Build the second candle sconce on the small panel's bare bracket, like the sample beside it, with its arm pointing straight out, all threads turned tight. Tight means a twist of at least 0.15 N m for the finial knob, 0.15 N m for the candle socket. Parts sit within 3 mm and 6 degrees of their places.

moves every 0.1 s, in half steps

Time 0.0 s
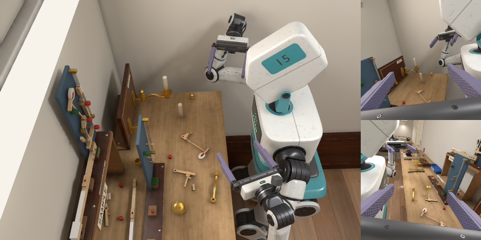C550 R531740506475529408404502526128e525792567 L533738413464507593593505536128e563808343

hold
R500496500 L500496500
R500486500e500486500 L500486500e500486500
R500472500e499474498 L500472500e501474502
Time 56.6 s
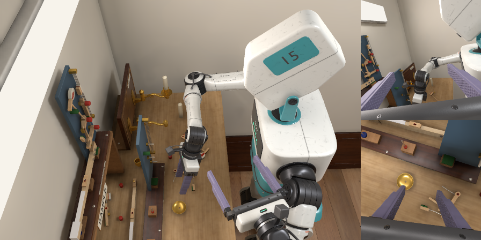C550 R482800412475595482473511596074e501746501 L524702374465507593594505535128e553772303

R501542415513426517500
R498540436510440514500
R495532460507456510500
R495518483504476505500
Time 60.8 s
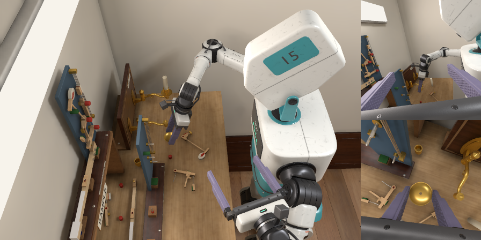C550 R470787467466594494483500599054e519734539 L524702374465507593594505535128e553772303

R476476598500522500500e551484548
R477482594502522499500
R479492579502520499500
R484502561500516500500
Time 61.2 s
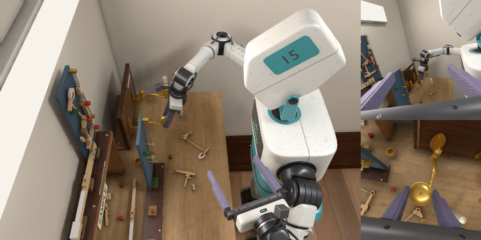C550 R466784486466594499498500600054e529732547 L524702374465507593594505535128e553772304

R488512545500514500500
R491520536502514499500
R495514520502510499500
hold
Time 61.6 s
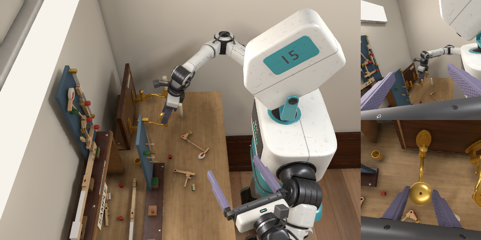C550 R464787492466594503506500600054e532733549 L524702374465507593594505535128e553772304

R500500500
hold
R500502500
R501508498
R501514498
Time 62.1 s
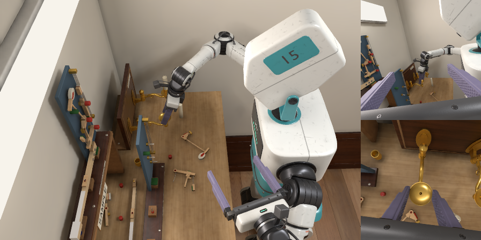C550 R464788492466594503506500600054e532733549 L524702374465507593594505535128e553772304

R502518499499500502500
R500520500
R500520500500500500500
R500518500
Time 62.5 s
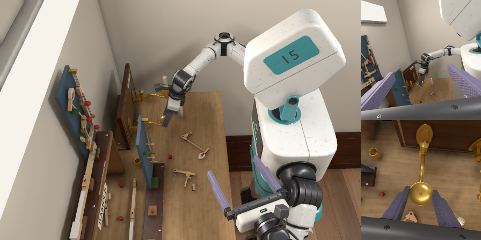C550 R464792491466594502506500600054e533735550 L524702374465507593594505535128e553772304

R500512500
hold
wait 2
R501504502500500500518
hold
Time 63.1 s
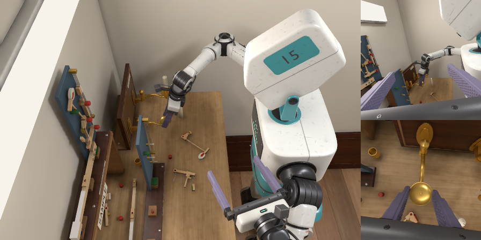C550 R464793491465594502506500600054e533735550 L524702374465507593594505535128e553772304

hold
hold
R500500500
hold
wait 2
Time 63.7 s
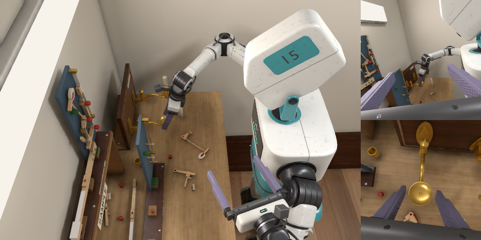C550 R464793492465594502506500600072e533735550 L524702374465507593594505535128e553772304

R507474494500494500500
R508450485500482500488
R483458461498456501500
R454482434494432502477
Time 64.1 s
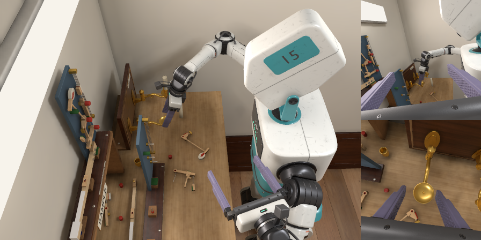C550 R464786487465594496490501599071e532733549 L524702374465507593594505535128e553772304

R437506424493428504500e461508472
R437522426493438506494e460510470
R448526440494454508500
R460526455494468508496
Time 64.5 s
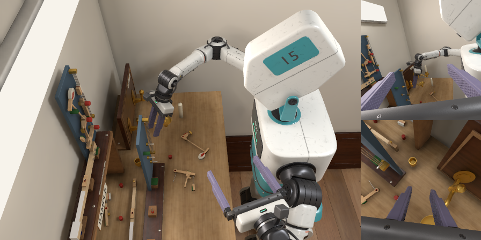C550 R451789472469592476447504584043e524735543 L524702374465507593594505535128e553772303

R461530459492470509500
R458536454493466510500
R455544444491460513500
R454550440490456515500
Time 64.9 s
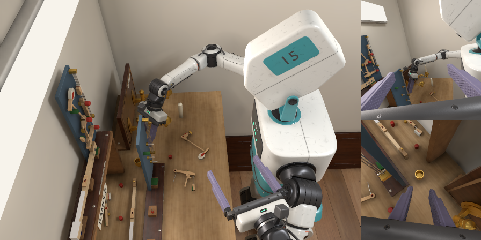C550 R442797462471588463426504567039e518741536 L524702374465507593594505535128e553772303

R463544450490462515500
R476532465491474513500
R489518482496486509500
R496506495499496504500
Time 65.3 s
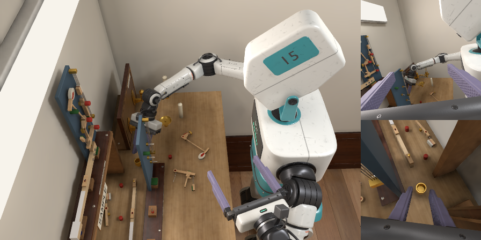C550 R436805454472583452413500550039e515747531 L524702374465507593594505535128e553772303

hold
hold
R496516493
R492530486
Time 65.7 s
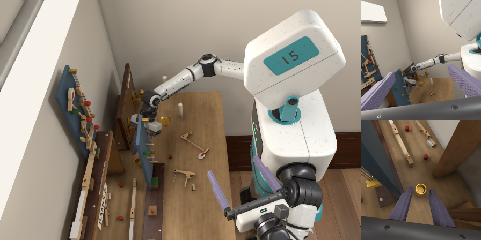C550 R436807453472583452413500550039e515748531 L524702374465507593594505535128e553772303

R492532486
R492524488
R493520490500500500500
R495518489
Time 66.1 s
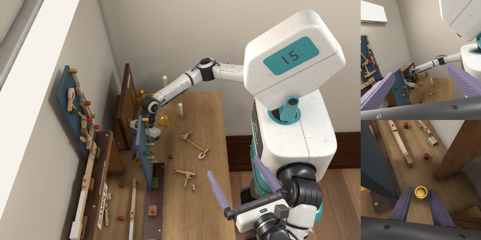C550 R434812450472583452413500550039e514750527 L524702374465507593594505535128e553772303

hold
R499502498
R500500500
R500500500500500500460
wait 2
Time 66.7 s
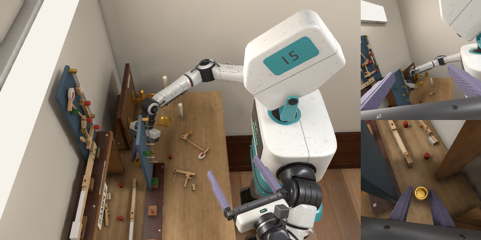C550 R434813449472583452413500550039e513751526 L524702374465507593594505535128e553772303

hold
hold
hold
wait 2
R505474509500508500500
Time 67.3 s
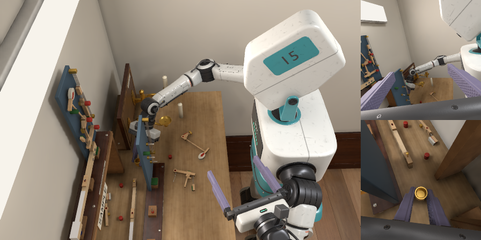C550 R434813449472583452413500550028e513751526 L524702374465507593594505535128e553772303

R510448522500520500500
R522434542502534499500
R535432557501544498500
R546432568499548498500
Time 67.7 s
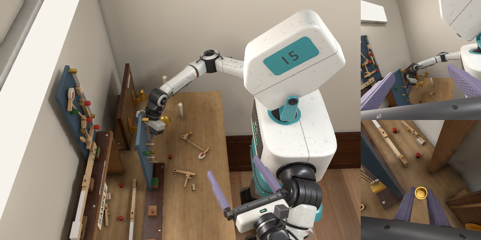C550 R438800458462583461428499569028e519744536 L524702374465507593594505535128e553772303

R552434575499550498500
R557438577499552498500
R559444577499552498500
R559450577500552500500
